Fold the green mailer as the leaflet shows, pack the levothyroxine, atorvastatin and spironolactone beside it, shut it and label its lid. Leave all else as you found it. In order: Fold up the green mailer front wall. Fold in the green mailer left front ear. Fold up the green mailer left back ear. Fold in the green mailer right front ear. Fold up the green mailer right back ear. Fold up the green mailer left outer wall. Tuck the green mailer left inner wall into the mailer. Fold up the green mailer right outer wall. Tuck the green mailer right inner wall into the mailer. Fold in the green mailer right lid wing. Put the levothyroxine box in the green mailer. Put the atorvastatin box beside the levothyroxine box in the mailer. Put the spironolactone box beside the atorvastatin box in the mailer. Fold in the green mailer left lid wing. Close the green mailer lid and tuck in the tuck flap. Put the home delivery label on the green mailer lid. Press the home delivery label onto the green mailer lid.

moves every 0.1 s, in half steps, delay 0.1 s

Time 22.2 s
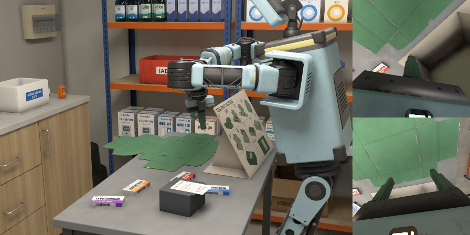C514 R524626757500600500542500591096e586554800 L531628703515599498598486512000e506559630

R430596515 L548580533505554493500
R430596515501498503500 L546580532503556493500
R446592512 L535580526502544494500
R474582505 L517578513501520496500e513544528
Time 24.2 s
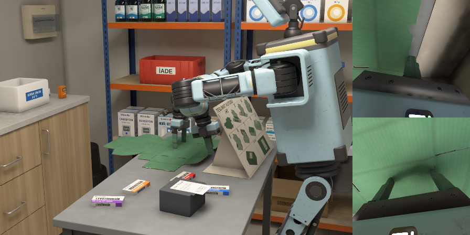C514 R506660761499600501540499591096e574578783 L539655713524597489588474461000e509578648

L488482508501498498500e497484501
L508516501507498511500
L527542491506500513500
R503526499 L538550484504500508500
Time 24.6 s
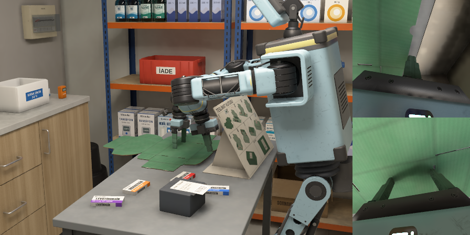C514 R506660761499600501541499591096e574578783 L540656713522597490589476461000e509577648

L513534494506500513500
L485510507509500521500
L472484513507500515500
L472468511504500508500
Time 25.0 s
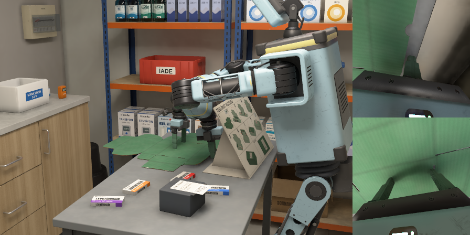C514 R506660761499600501541499591096e574578783 L541660713512599495591487460000e509578648

L472460511504500508500
L469458514505494510500e494464498
L465464519510468514500
L464474521512442513500
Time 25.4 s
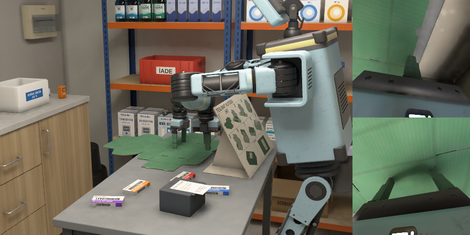C514 R506660761499600501541499591096e574578783 L535651715504600499594496465000e508571647

L467482520511438504500
L472488517509444493500
L473490515507446488500
L472492517507446488500e499504487
